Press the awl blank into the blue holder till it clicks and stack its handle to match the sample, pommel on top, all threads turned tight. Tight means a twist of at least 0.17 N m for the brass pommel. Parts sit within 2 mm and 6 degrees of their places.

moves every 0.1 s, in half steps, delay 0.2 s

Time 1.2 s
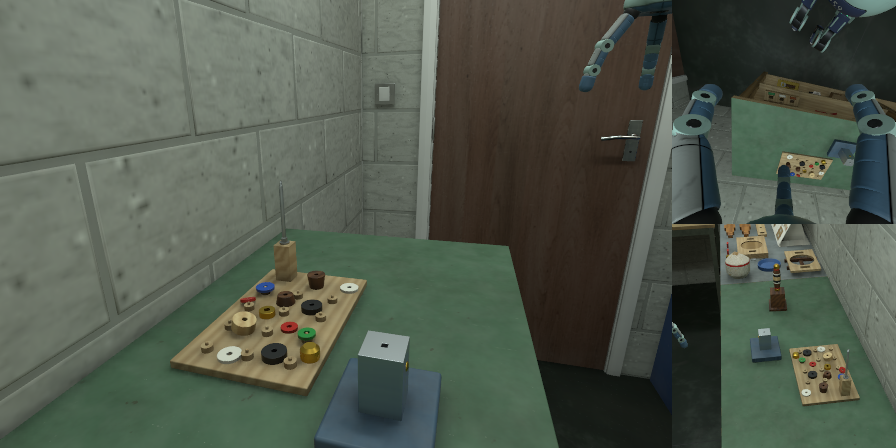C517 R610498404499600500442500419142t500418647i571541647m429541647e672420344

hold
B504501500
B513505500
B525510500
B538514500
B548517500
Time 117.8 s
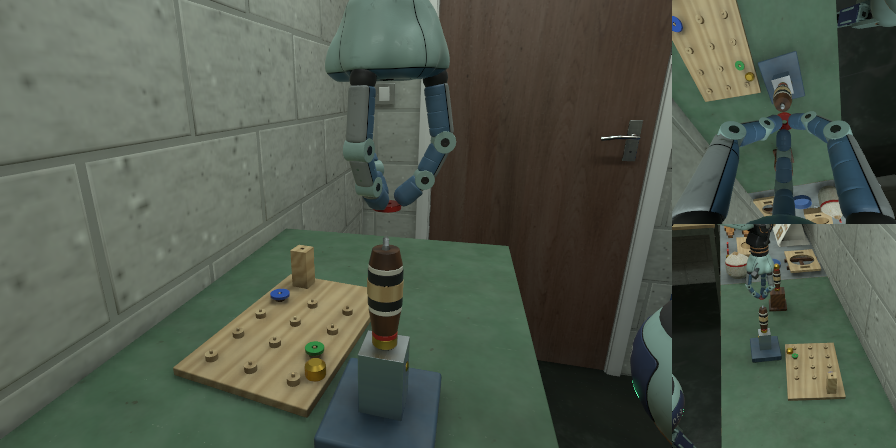C517 R508520334500600500545500411010t500489646i513507646m489506646e587427357

R498532508
R500522502500500498500
R502516500
R500516500
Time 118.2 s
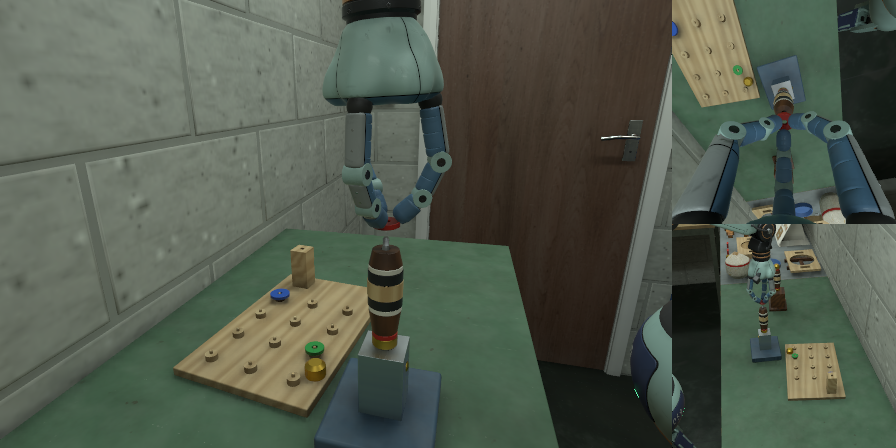C517 R508525335503600501545500411010t500489646i513507646m489506646e583428356

R500516500
R500512500
R500506500t500508495i488493492m512493492
Rt500499499i497498498m502499498
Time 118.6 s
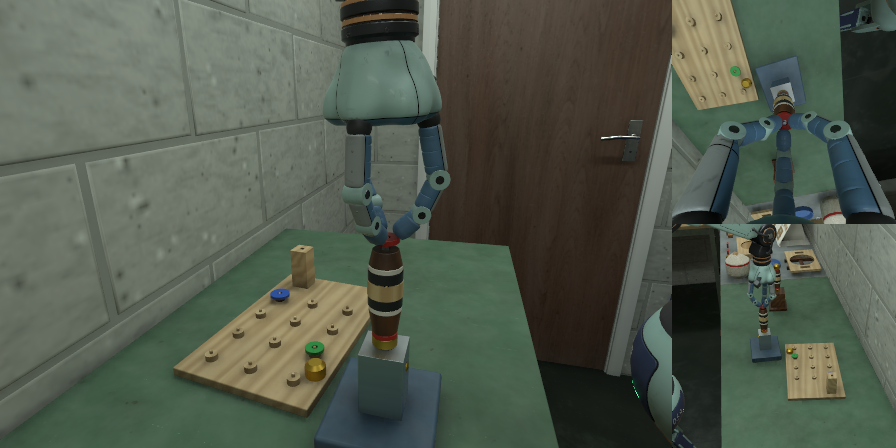C517 R508529335503600501545500411010t500489646i513507646m489506646e582429356

Rt500492501i504502501m495503501
Rt500491501i505503501m494504501
Ri505504501m493505501
Ri503502501m497502501
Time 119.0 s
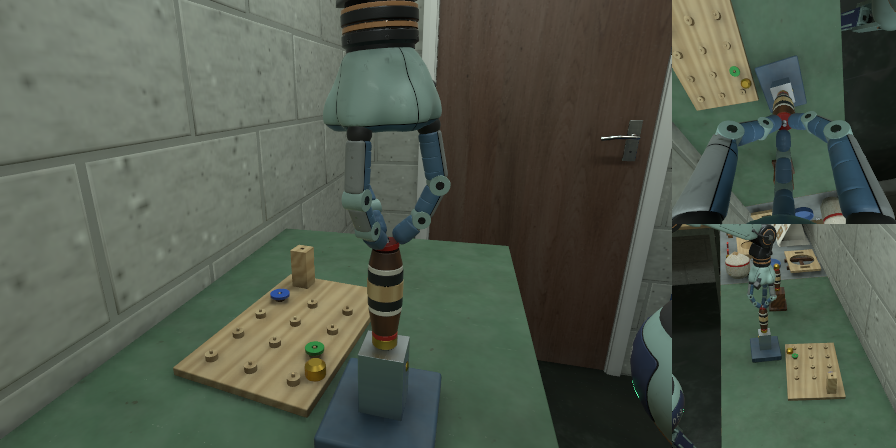C517 R508529335503600501545500411014t500485646i514507646m487507646e582429356

Ri501501500m499501500
hold
hold
R498480501500498500500
R492460508500496500500t500497500i503502500m497502500
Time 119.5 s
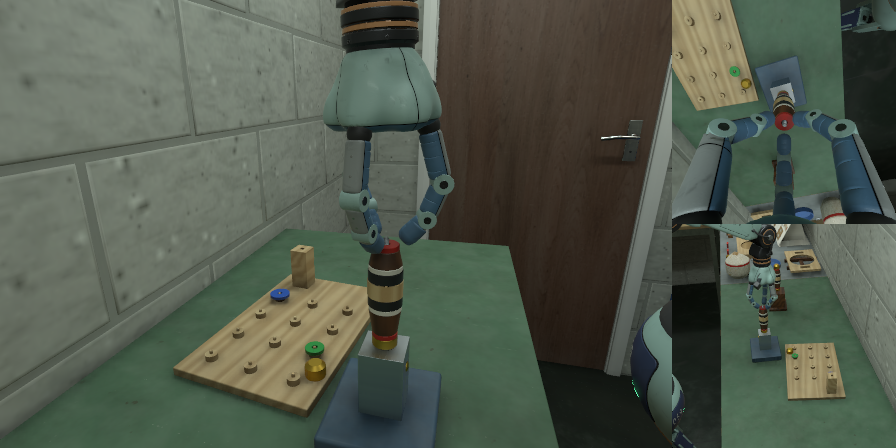C517 R508529335503600501545500411025t500479646i518510646m483510647e582429356

R474466522500486502500
R458488537498476501500t500497500i503502500m497502500
R455520538498470500500m498501500
R463548530500466500500
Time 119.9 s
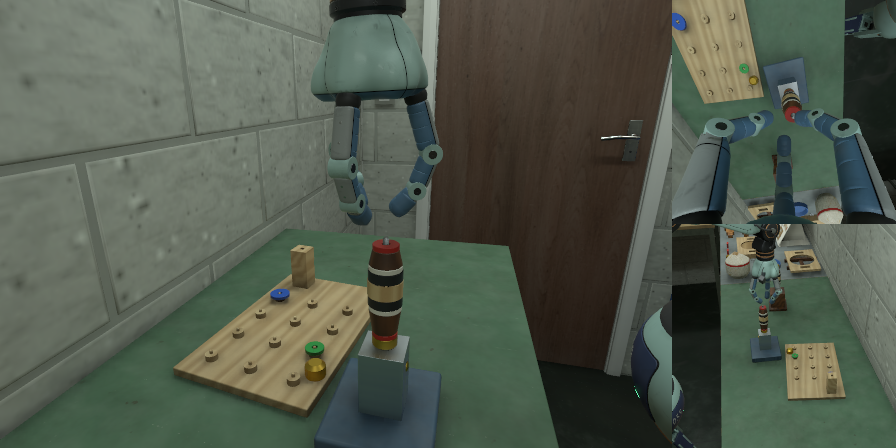C517 R503523340502600501554499416031t500477646i520512646m480512646e581429357

R472564522500464502500
R477566519500464502500
R479570519500462502500
R479574519499462504500
